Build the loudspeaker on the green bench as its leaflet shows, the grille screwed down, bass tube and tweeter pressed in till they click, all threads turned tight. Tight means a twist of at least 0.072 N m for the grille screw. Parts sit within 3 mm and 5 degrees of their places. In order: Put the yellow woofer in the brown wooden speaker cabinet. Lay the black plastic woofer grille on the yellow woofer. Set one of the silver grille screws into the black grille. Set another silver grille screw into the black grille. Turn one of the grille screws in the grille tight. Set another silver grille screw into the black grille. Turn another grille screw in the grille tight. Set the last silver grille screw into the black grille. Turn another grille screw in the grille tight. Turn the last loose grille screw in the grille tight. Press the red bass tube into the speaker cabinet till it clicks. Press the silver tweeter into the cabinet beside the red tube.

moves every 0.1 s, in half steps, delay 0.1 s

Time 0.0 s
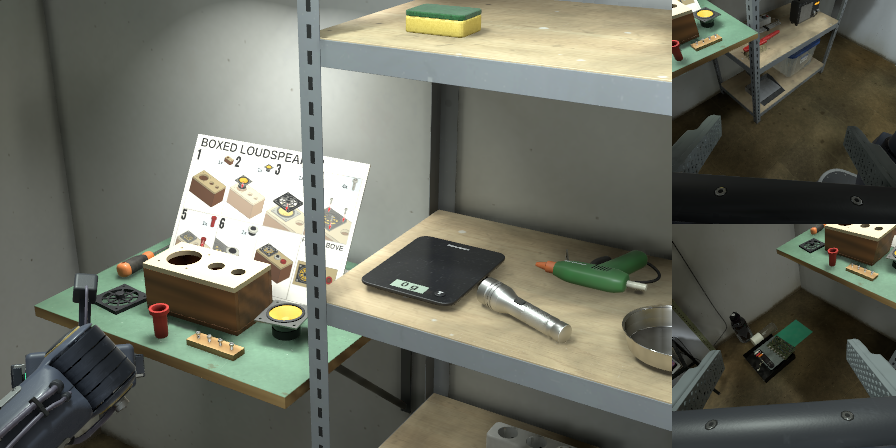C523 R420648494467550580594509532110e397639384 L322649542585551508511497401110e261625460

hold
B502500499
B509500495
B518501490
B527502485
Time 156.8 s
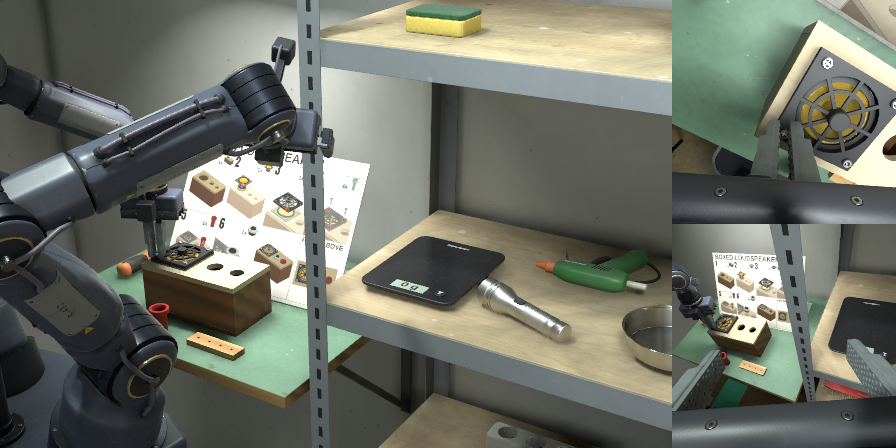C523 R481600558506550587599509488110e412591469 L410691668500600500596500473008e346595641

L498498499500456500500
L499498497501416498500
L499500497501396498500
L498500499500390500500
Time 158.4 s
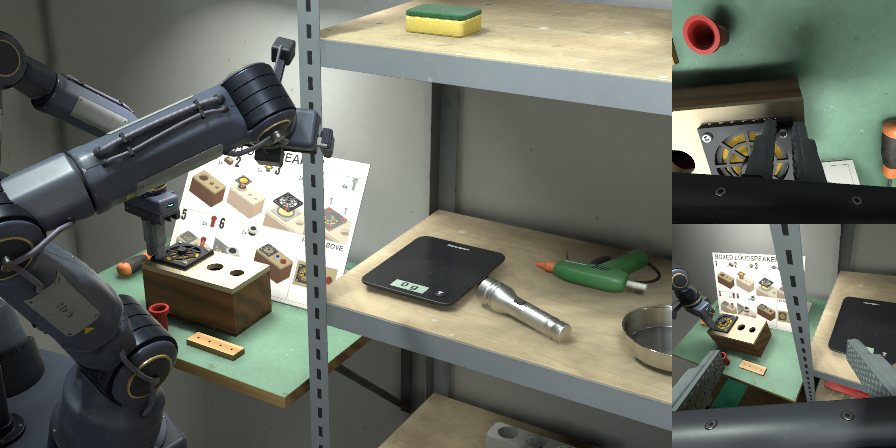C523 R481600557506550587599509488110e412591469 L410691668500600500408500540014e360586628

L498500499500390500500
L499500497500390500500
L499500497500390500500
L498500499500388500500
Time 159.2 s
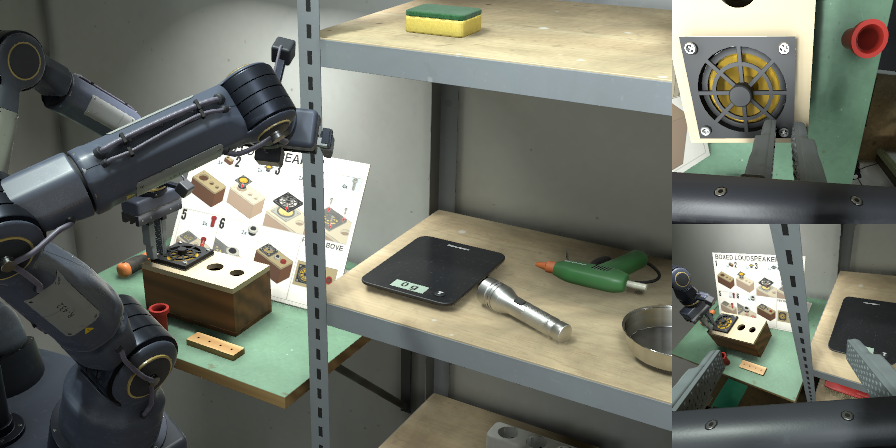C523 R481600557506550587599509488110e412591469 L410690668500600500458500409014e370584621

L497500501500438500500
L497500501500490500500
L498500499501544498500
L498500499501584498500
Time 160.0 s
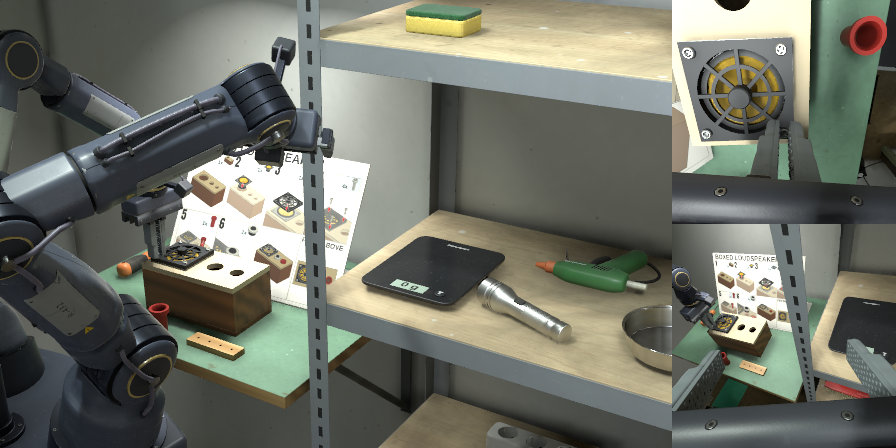C523 R481600557506550587599509488110e412591469 L410690668500600500422500437008e365584624

L498500499500610500500
L498500499500612500500
L498498499500610500500
L498498499500608500500
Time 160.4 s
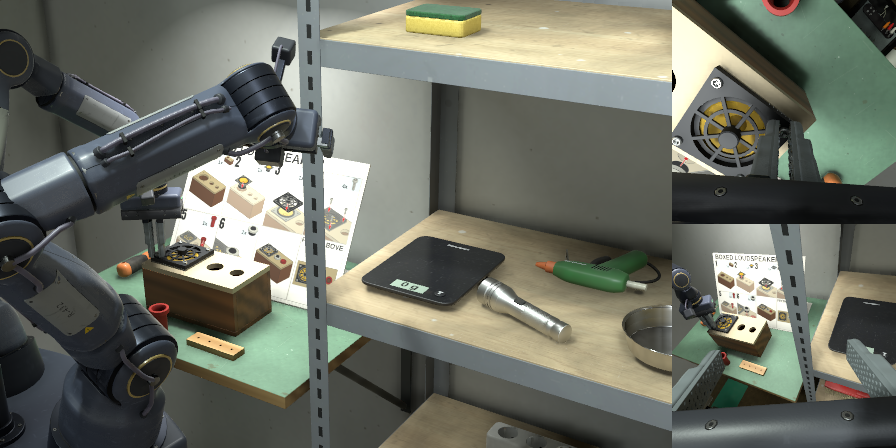C523 R481600557506550587599509488110e412591469 L410691668500600500401500516008e361586628

L498498499500610500500
L498498499500610500500
L498498499500612500500
L498498499500610500500
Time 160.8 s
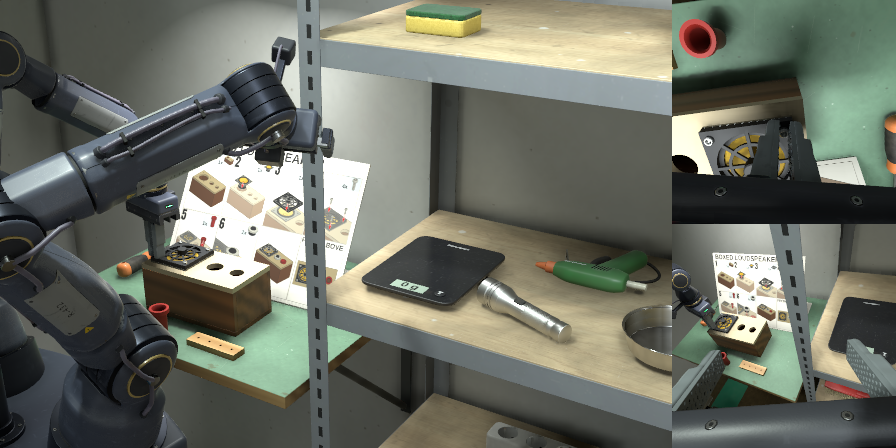C523 R481600557506550587599509488110e412591469 L410691668500600500453500588008e356587631

L498498499500612500500
L498498499500612500500
L498498499500612500500
L498498499500612500500
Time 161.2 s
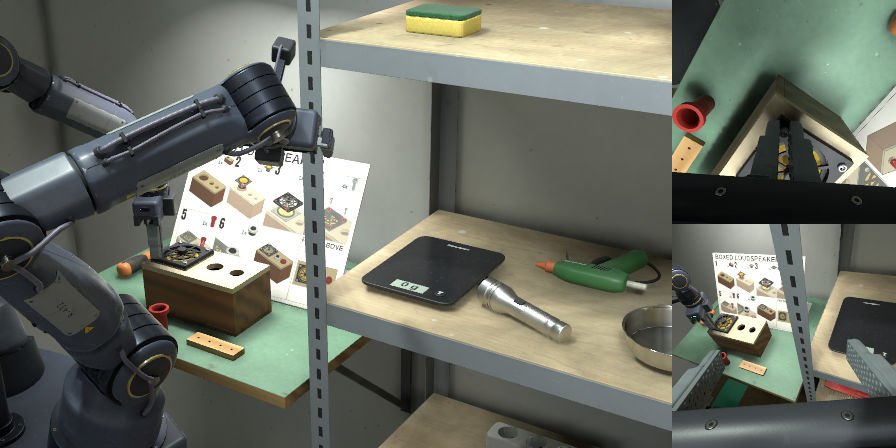C523 R481600557506550587599509488110e412591469 L410691668500600500524500597008e353590635

L498498499500610500500
L498498499500612500500
L498498499500610500500
L498498499500612500500
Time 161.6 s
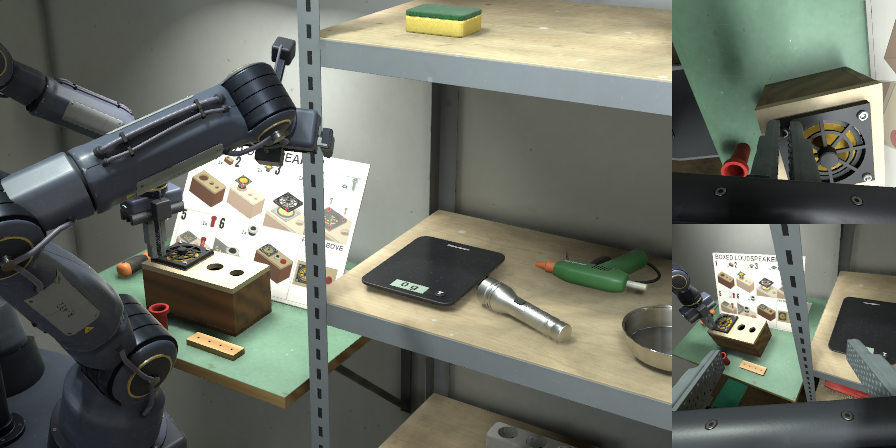C523 R481600557506550587599509488110e412591469 L410691668500600500588500547008e349592638

L498498499500610500500
L498498499500602500510
L498498499501562498506
L498498499501518498500
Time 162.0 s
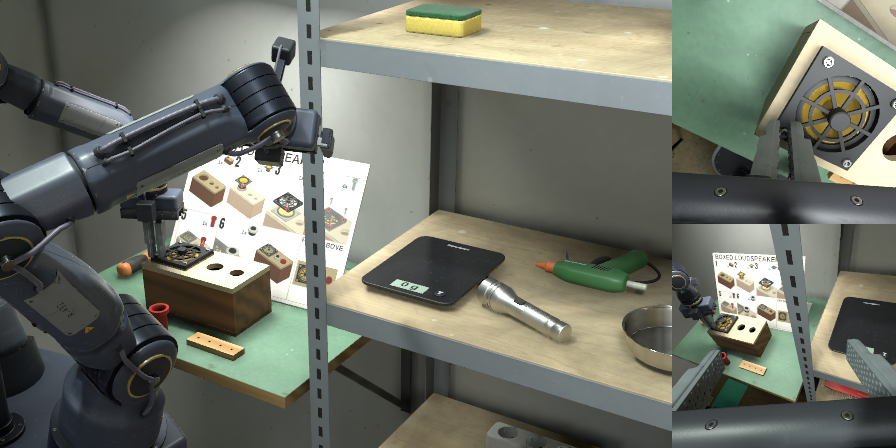C523 R481600558506550587599509488110e412591469 L410691668500600500596500471016e346595641

L499498497500498500500
hold
hold
L498500499500500500500
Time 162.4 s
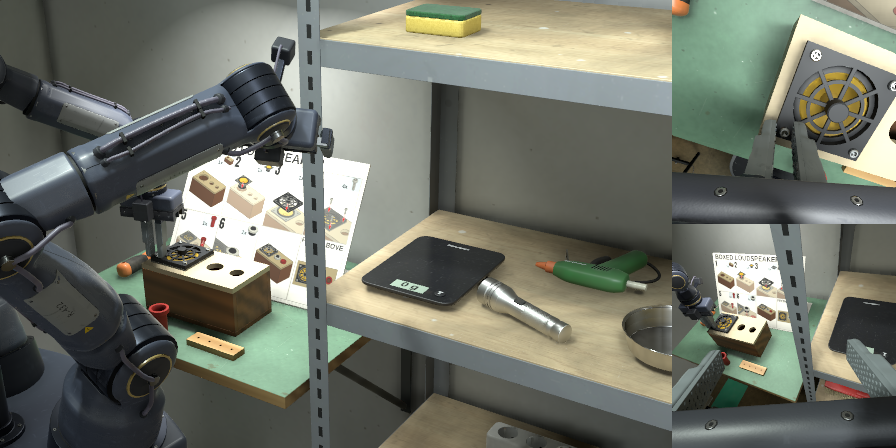C523 R481600557506550587599509488110e412591469 L410691668500600500596500471014e346595641

hold
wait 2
L501498498500458500500e501498498
L501498498500414500500
L498498499500394500500
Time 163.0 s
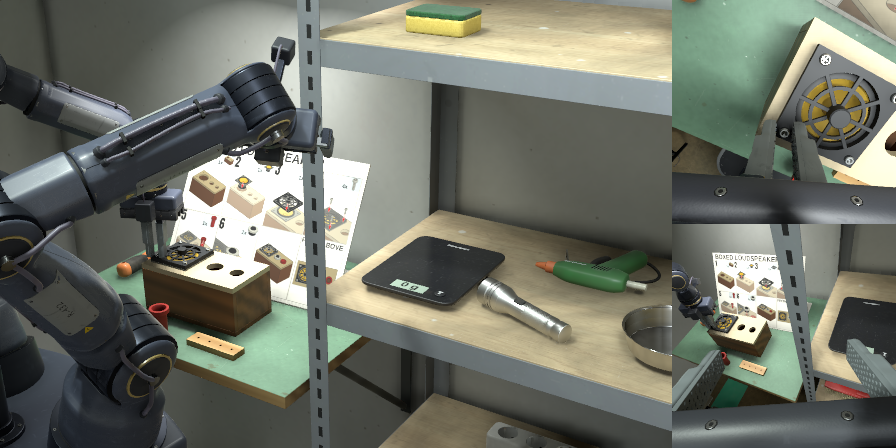C523 R481600558506550587599509488110e412591469 L410691668500600500599500513014e347594640

L498498499500390500500
L498500499500390500500
L498500499500390500500
L499498497500390500500
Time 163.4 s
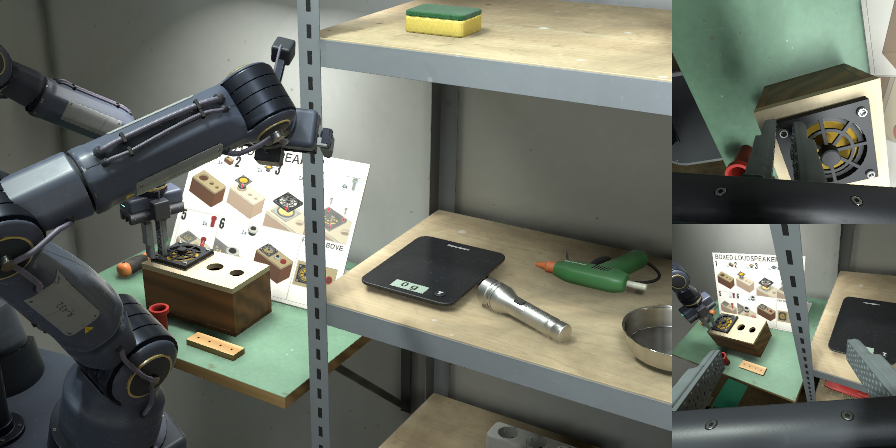C523 R481600557506550587599509488110e412591469 L410691668500600500566500575014e351591636

L501498498500390500500
L498500499500388500500
L498500499500390500500
L498498499500388500500
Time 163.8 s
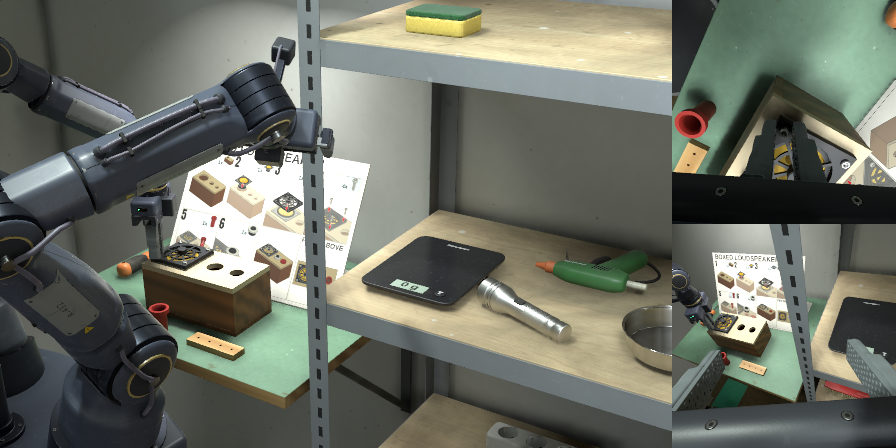C523 R481600557506550587599509488110e412591469 L410691668500600500489500599014e354588633

L498500499500388500500
L498498499500388500500
L501498498500390500500
L500500500501390498500
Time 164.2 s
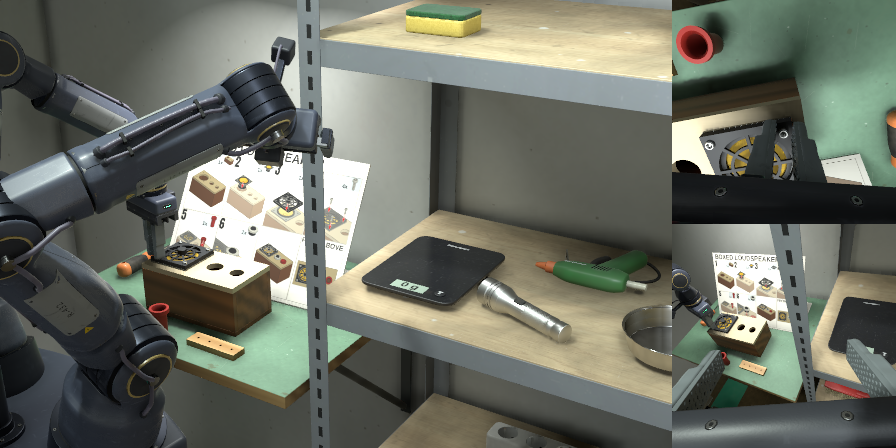C523 R481600557506550587599509488110e412591469 L410690668500600500419500558014e359586629

L498500499501390498500
L498500499498388499500
L499500497498390499500
L499500497500392500500
